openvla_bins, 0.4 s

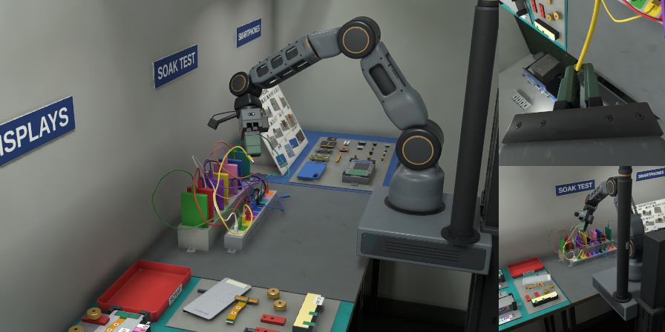R 11 -39 1725, 11 94 -31, -9 32 94, 10. Base. Camera 802, 0 -94 -34

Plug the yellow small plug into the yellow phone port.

96 102 165 139 35 172 0 128 128 128
